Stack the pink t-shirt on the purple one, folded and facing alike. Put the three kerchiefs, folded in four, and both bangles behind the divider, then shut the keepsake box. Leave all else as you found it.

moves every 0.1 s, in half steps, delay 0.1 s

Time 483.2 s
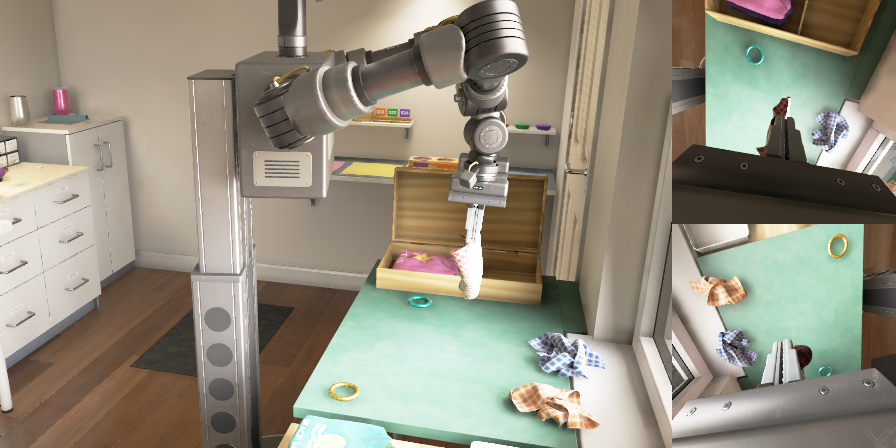C518 R569615569494600497404495526002e560514520 L583615625496600506597505475002e575521676

hold
hold
hold
hold
hold
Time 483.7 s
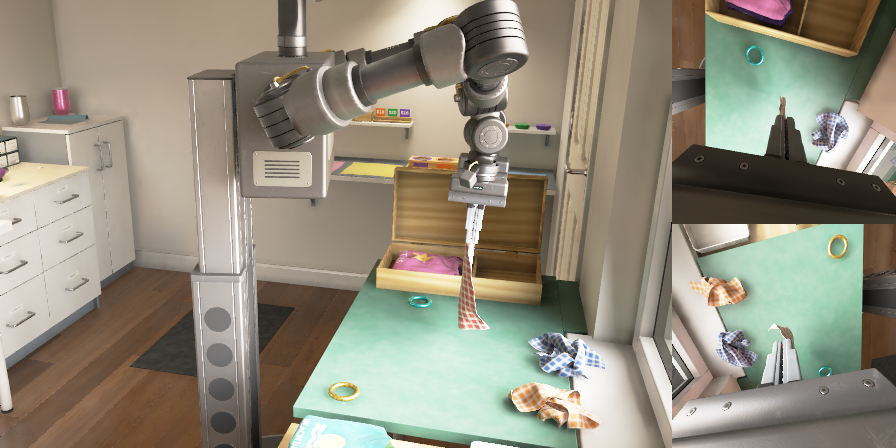C518 R569615569494600497404495526002e560514520 L583615625496600507597505475002e575521675

hold
hold
hold
hold
hold
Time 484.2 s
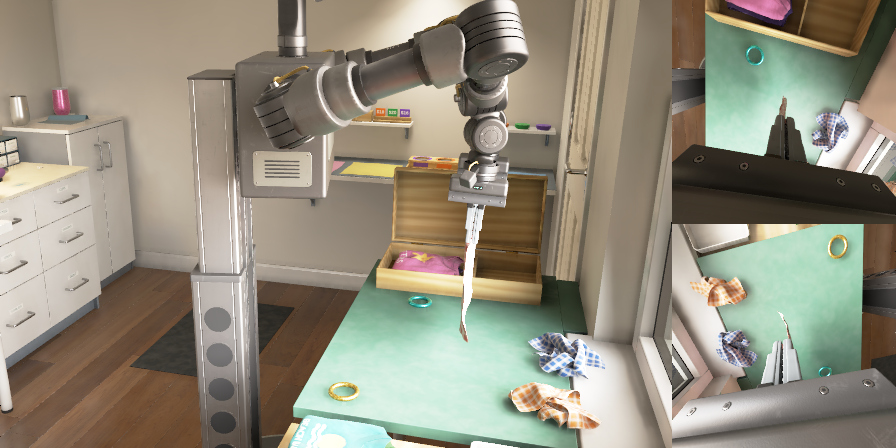C518 R569615569494600497404495526002e560514520 L583615625496600507597505475002e575521675

hold
hold
hold
hold
hold
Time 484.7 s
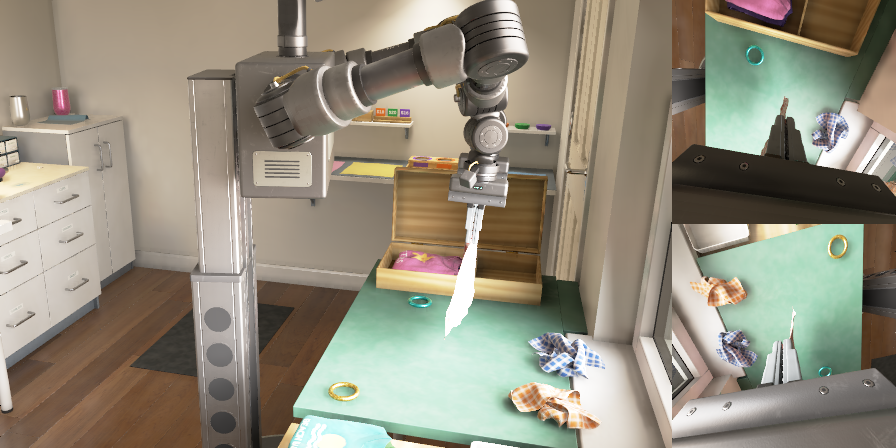C518 R569615569494600497404495526002e560514520 L583615625496600507597505475002e575521675

hold
hold
hold
hold
hold
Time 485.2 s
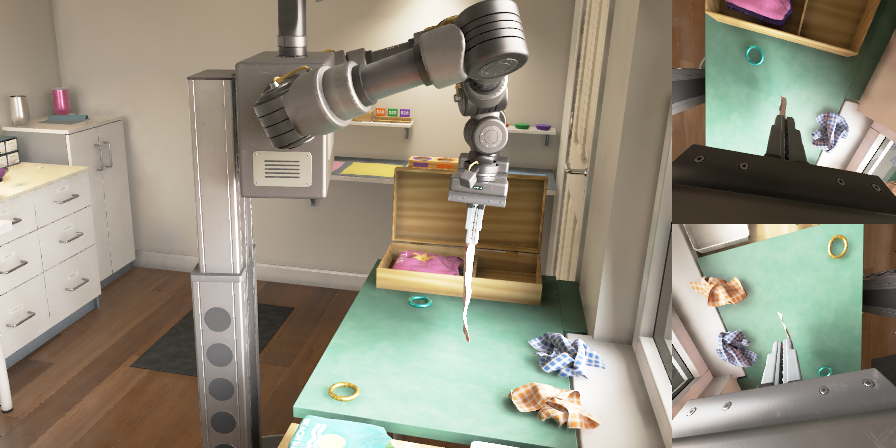C518 R569615569494600497404495526002e560514520 L583615625496600507597505475002e575521675

hold
hold
hold
hold
hold
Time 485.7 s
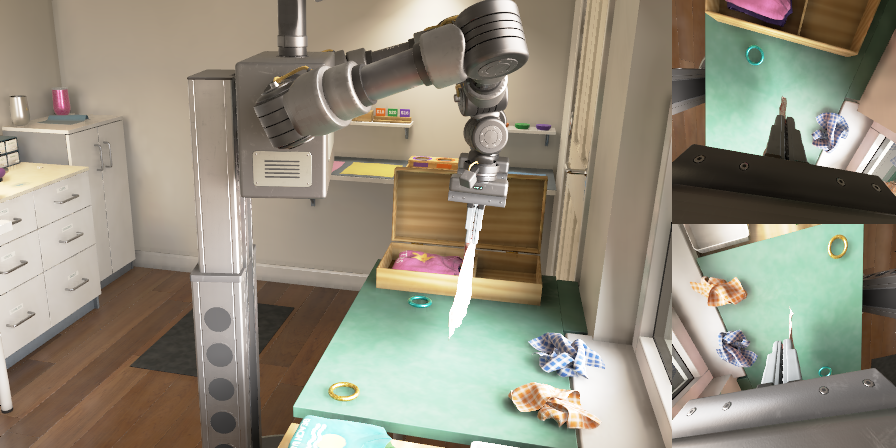C518 R569615569494600497404495526002e560514520 L583615625496600507597505475002e575521675

hold
hold
hold
hold
hold
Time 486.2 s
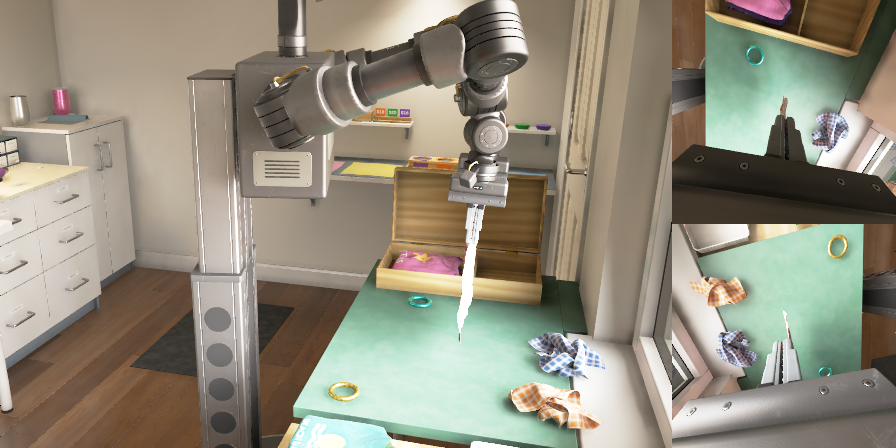C518 R569615569494600497404495526002e560514520 L583615625496600507597505475002e575521675

hold
hold
hold
hold
hold
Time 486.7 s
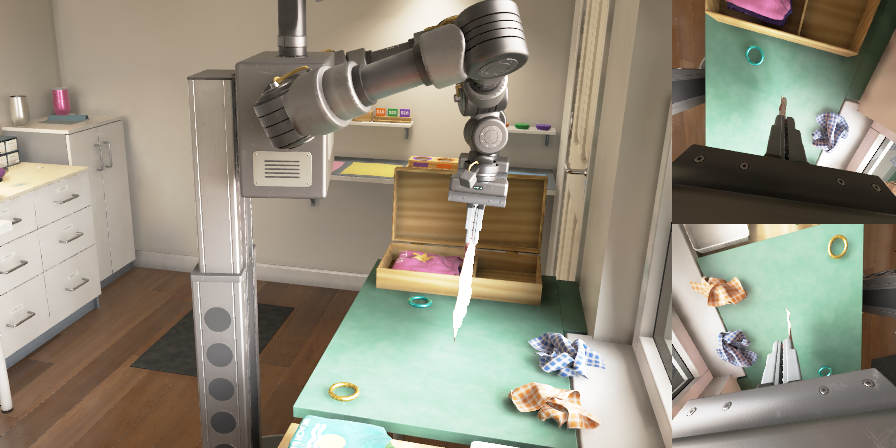C518 R569615569494600497404495526002e560514520 L583615625496600507597505475002e575521675

hold
hold
hold
hold
hold
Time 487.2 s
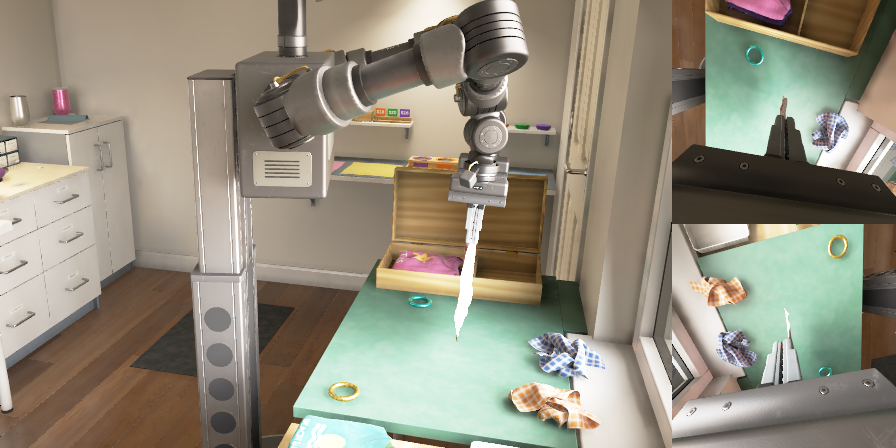C518 R569615569494600497404495526002e560514520 L583615625496600507597505475002e575521675

R498500500500500500505 L498502500500500500505
R496504502502500500500 L496504502498500502500
R489508505506500499500 L488510503496500504500
R483514508510500499500 L481514504492500503500
R477518509512500497500 L475520505487500505500
R474522513514500498500 L473522507485498504500
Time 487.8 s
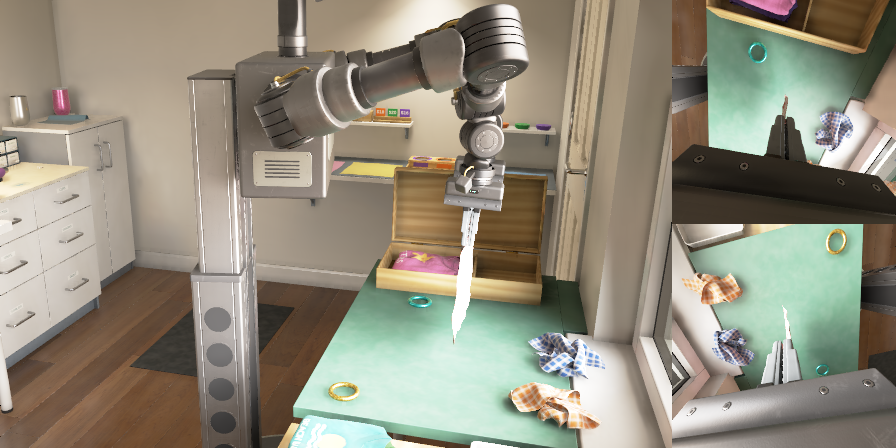C518 R566617570494600501404494526002e560516518 L581618625495600503597506475002e576523678

R472524513516502498500 L471524509483498506500
R474524513516502498500 L471524507485500506500
R477526509514500500500 L477528505487500507500
R483528508510500501500 L482530502491500505500
R490532503506500503500 L490532501495500505500
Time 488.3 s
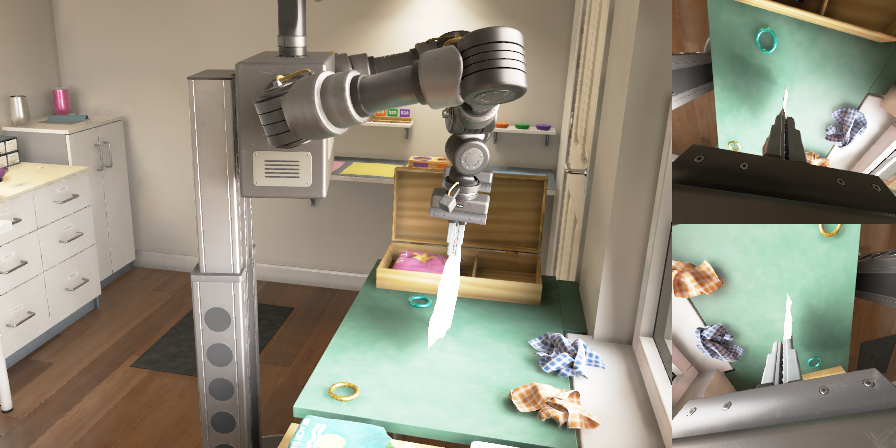C518 R560623573496599514404492526002e559523510 L574624627490599490596507475002e578530689

R498532502 L498530500499500506500
R508530499502500502500 L508530499
R515528496e504518498 L514528498
R523524493 L523526495
R527522491 L527522493
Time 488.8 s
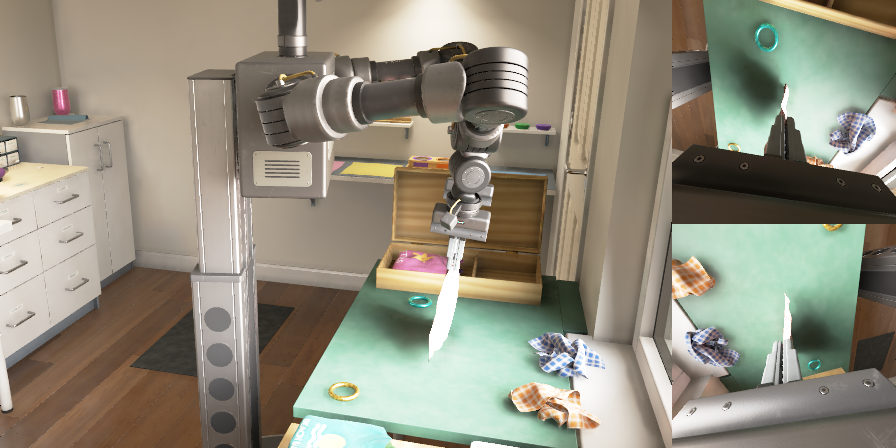C518 R562631572494599516404490526002e560531509 L576633626486598489596510475002e579538689

R531522492 L531522492
R533524490 L531524492
R531526492 L531526492
R531528492 L531526492500500498500e501512478
R531528492498500498500 L531528492
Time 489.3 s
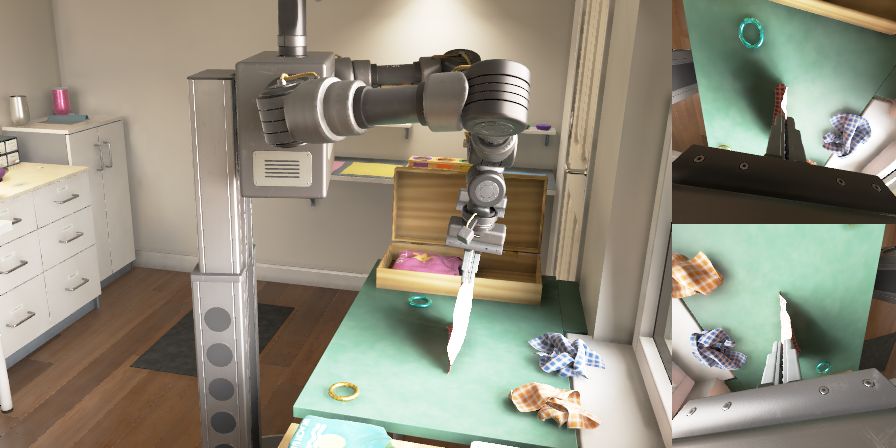C518 R570638570494599516404490525002e561536509 L584639624487599489596510475002e580542685

R531530492498500496500 L531530492498500496500
R531530492 L531532492
R531530492 L531530494
R531532492498500496500 L531530494500500496500
R529532491e507518511 L531532492
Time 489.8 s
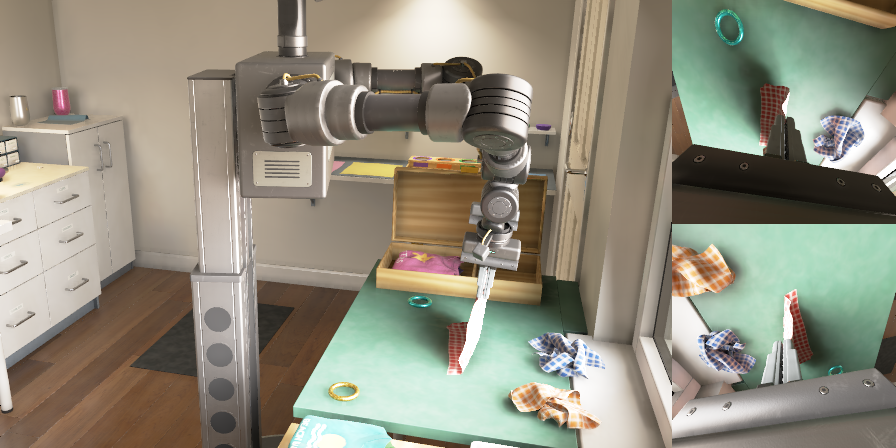C518 R577645568495599515404491526002e562541510 L591646622488599489596509475002e580546681

R529530491498500496500e507514511 L531532492498500496500
R531530492498500496500 L529532491498500496500
R531532492499500494500e502532500 L531532494499500494500
R529532493499500494500e500542498 L531532494499498494500
R529532491 L529532491499500494500
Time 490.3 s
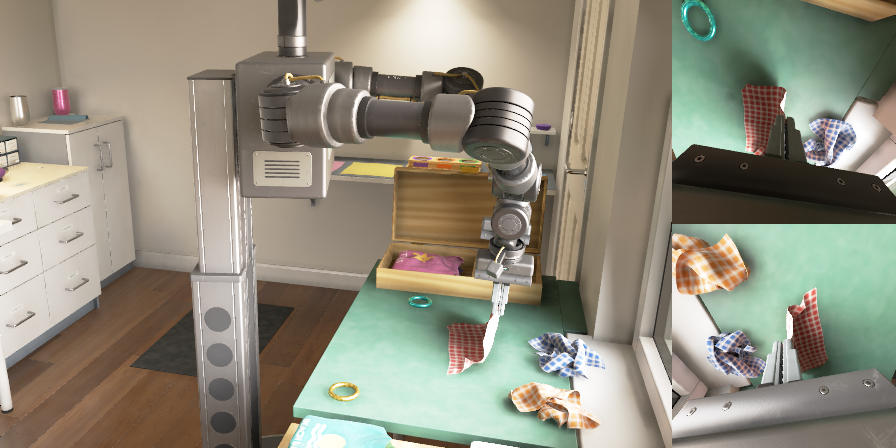C518 R585653566499599514403496526002e563546512 L599654620492599488597505474002e579553676

R529530491498502496500 L529530491499500494500
R525528493499500494500 L525528493498500496500
R521522494 L523522495498500496500
R515516496 L514514498
R508508499500500498500 L508508499
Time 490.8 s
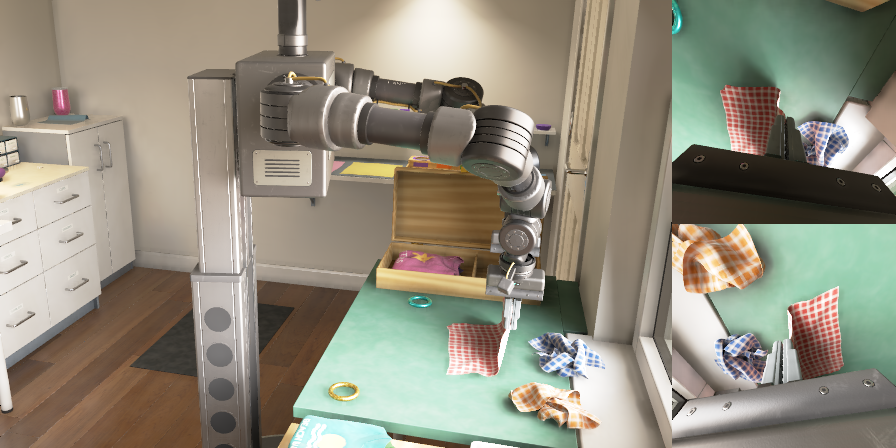C518 R591660564503599513403499525002e564553513 L605661619496599487597501474002e578558671

hold
hold
hold
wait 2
R498500500 L498500500
R496500500 L494500499498498498500
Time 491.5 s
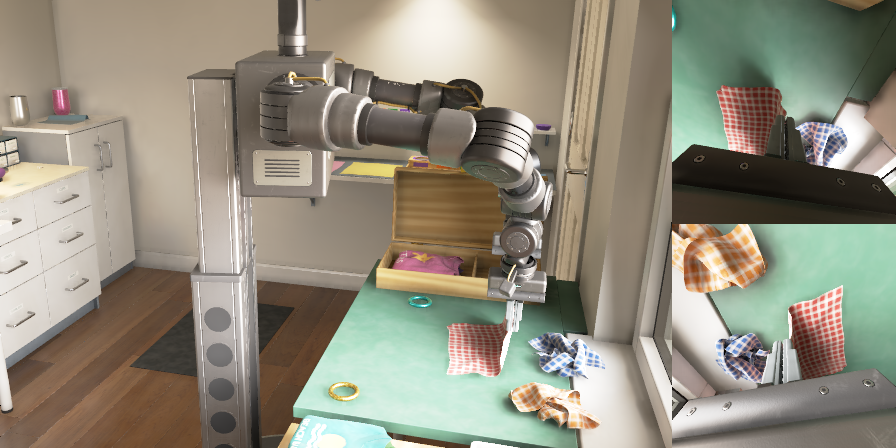C518 R592661564504599513403500526002e564554513 L606662618496599487597500474002e578559670

R490502497498498496500 L486502500499496494500
R486506496497494492500 L478504501499494492500
R480508496497492488500 L468506500497492490500
R476510495497490488500 L464506500497492488500
R472512495498492486500 L460508501498492486500
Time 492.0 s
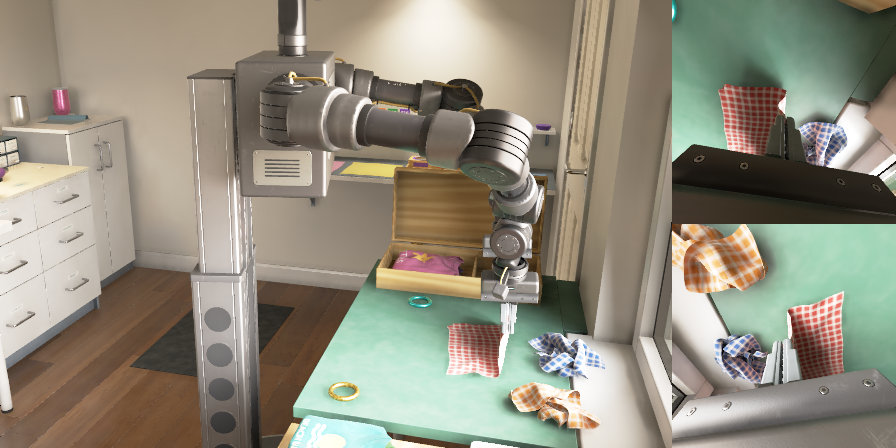C518 R588662563510599512402507521002e562555510 L600663618505599485598492480002e579560677

R472514497496492485500e488518482 L462510500498492486500e502504518
R472514499496494485500e486532480 L464514502498494486500e500504516
R470516500496496485500 L465516504498496484500
R468520502496500483500 L465520506498498484500
R469522506496500483500 L467520506500500484500
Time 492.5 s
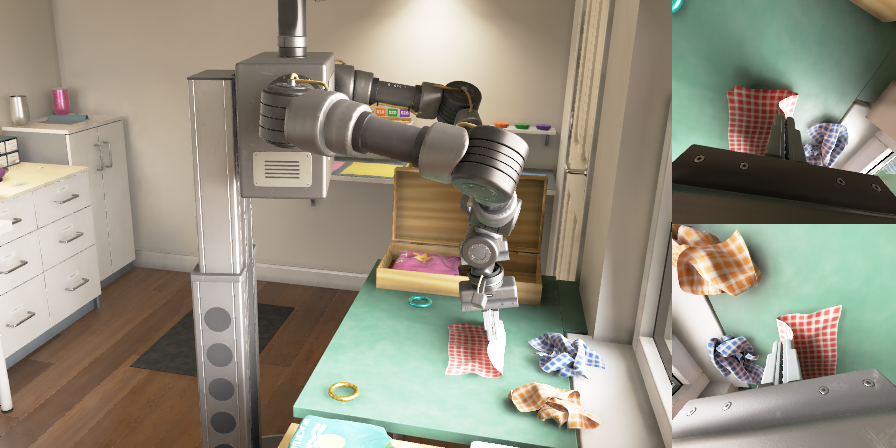C518 R582666563521597510403519516002e560560507 L592666619518597484597480484002e579562680

R469522506496500483500 L469522506500500484500
R469522504494500485500 L471524505500500484500
R471524505494502485500e495542507 L471524505500500484500
R473526505495502487500e488550503 L473524505502498486500
R475524505495502487500e486552502 L473524505502498486500
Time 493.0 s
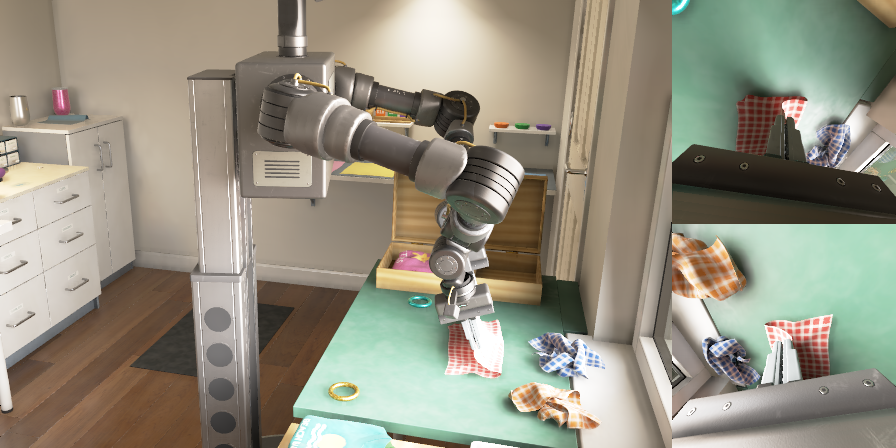C518 R574672564534594505407533516002e559569508 L584672620531594484593467485002e578568679

R475524503493500487500e491544509 L475524503502498486500e491540493
R475524505493500487500e496538516 L475524503502500486500e488552503
R477524505495502489500e496534516 L479524506501500488500
R479522506497502492500e494532515 L481524506501498490500
R482522502497502492500e496528516 L482522502501498492500
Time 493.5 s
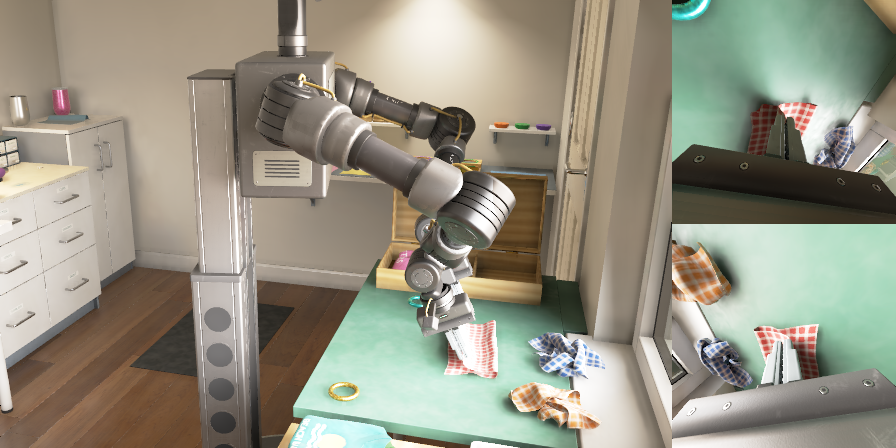C518 R568678566544590501411543515002e557580510 L578678621541590485589457485002e575578678

R482522500495500491500e496528516 L482522500501498492500
R484520502495500493500 L484520502501500492500e486534498
R485518504496500496500 L485518504501500492500e485538506
R490516503498502496500 L487514505501498494500e487536509
R492510501498502496500 L492508501e490522503
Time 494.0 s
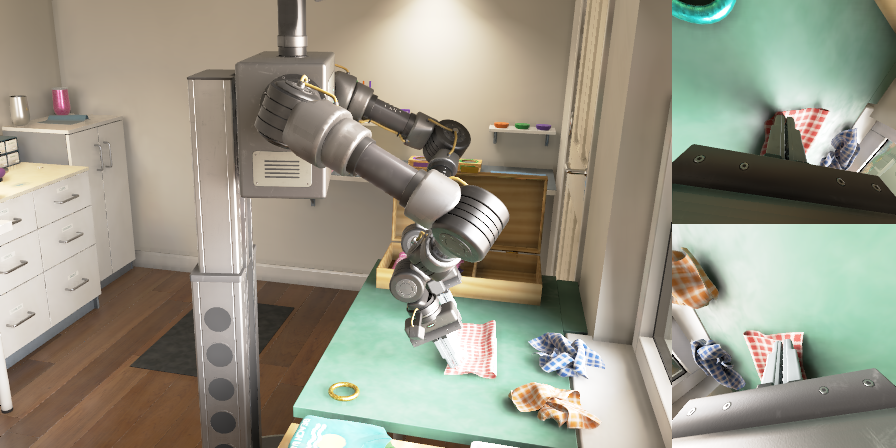C518 R564683566549587497414549514002e555588514 L574683622548587487586451486002e571587677

R494506499 L496506500
L500502500
hold
hold
R500500502500500500516 L500500500500500498516
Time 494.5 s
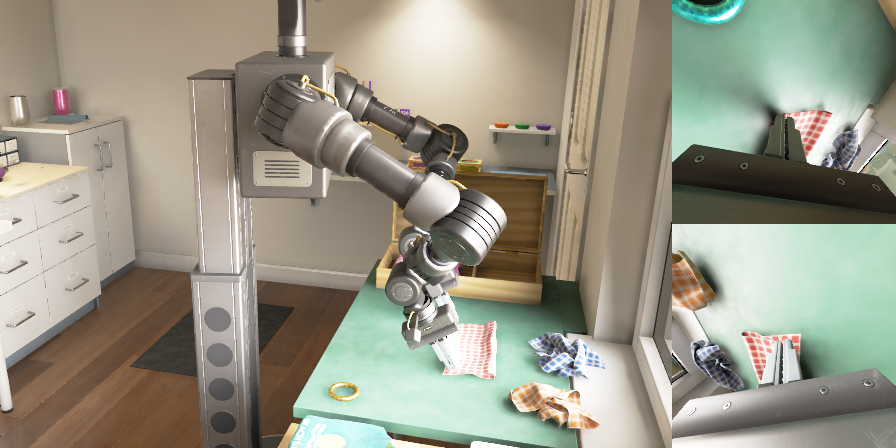C518 R563684566550587497414550514002e555589515 L573684622548587487586450486002e571589677

R500500500
L498500500
hold
hold
R500498500
R498496500 L498498500
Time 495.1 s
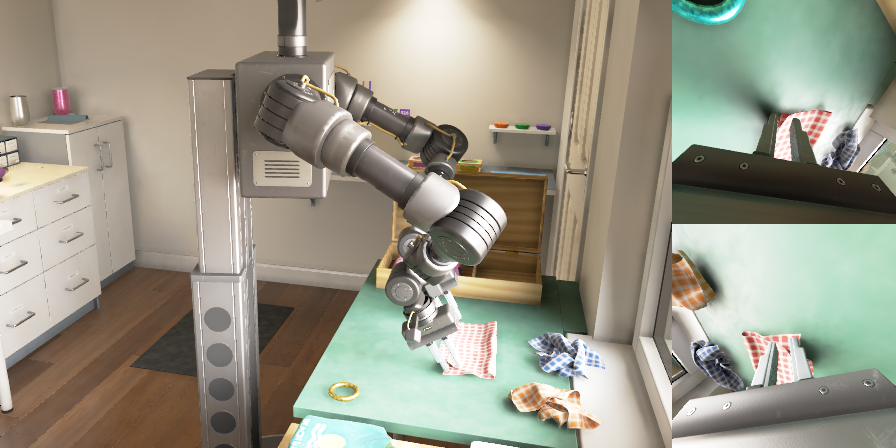C518 R563684566550587497414550514018e555589515 L573684622549586487585450486018e570589677

R498494502 L498494502
R494492501 L496490502
R490484501 L492484503
R486478500 L488476503
R484474502 L486474502
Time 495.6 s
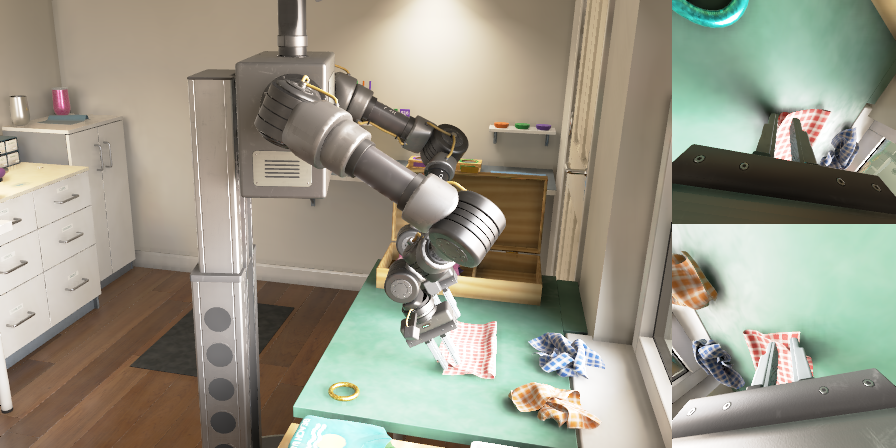C518 R562682566550587497414550514018e554590514 L572682622549586487585450486018e571589677

R486476500 L485476504
R492484501 L490482503
R498490500 L496490502
hold
R500500500
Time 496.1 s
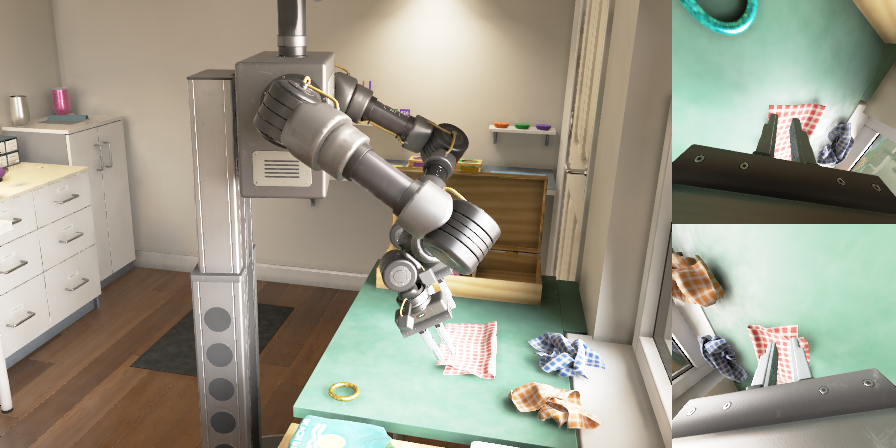C518 R559677567550587497414550514018e553594515 L569677623549586487585450486018e571588677

hold
hold
R498500500502500500540 L498498500500502502540
R498500500504502502540 L498498500502504502540
R496498498511506505540 L500496496504506502540
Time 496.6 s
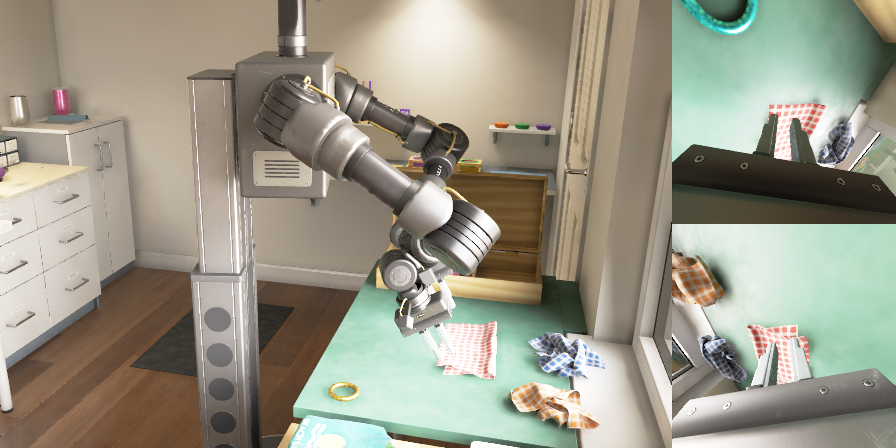C518 R559677566549587498414549515018e552593514 L569677623548587487586451485020e571588677

R494494499519508508540 L501492494504510502540
R492490497527510509540e464458411 L501488492506516503537
R492488499531510512540 L497488492507518505500e511474495
R494486499535512512540 L497488492507520507500e509472493
R496486502535512512530 L499488490507520507500
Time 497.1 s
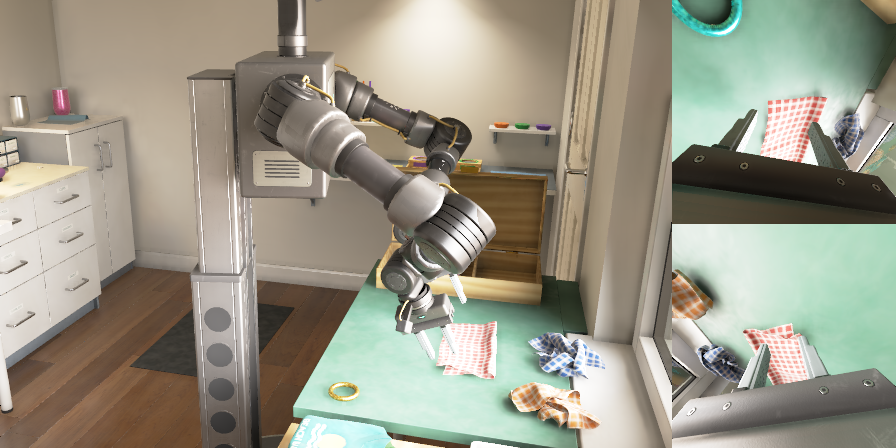C518 R557676566542590513413536533055e544585496 L569674621543589486584455471072e573583676

R494488499535512510500 L499488492507520505500
R496486500535512510500 L499488490507520505500
R494486499535514512500 L497488492507520507500
R494486499535514512500 L499486492507518507500
R494488499533512512500e460486465 L501488492507520505500
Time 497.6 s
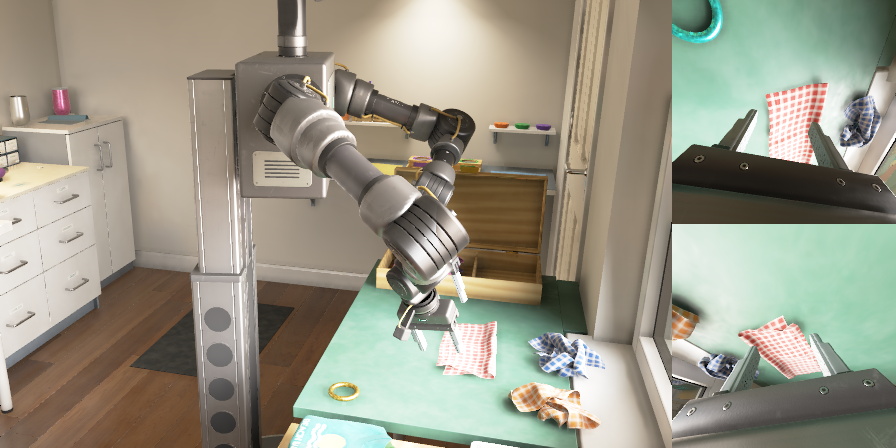C518 R556673566536587532415517549070e533583484 L569672619536592485581461456072e575579675

R492488497531512510500e461488469 L501490488507522505500
R494490497526510505500 L504492482509526505500
R491494495518510500500 L505494478509528505500
R493494495512508497500 L507498475509532505500
R491494493509506495500 L509500473509534505500
